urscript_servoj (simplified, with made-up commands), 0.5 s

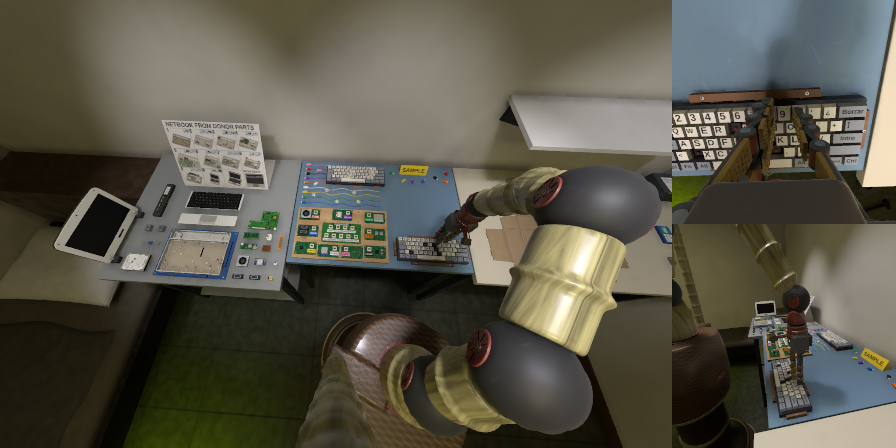R joints 1 18 43 89 1 30 -26, 562 -10 50, 0 1 -100, 40 -92 -1, 24. Torso joints 249. Base. Camera 34 221 920, 40 21 -89, 46 -89 0
servoj([0.0243, 0.3113, 0.7457, 1.5575, 0.0146, 0.5232, -0.4456])
rq_move(209)
set_torso([0.249])
set_base([0.000, 0.000, 0.0000])

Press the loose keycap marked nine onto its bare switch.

servoj([0.0256, 0.3047, 0.7437, 1.5617, 0.0129, 0.5286, -0.4452])
rq_move(238)
set_base([0.000, 0.000, -0.0001])
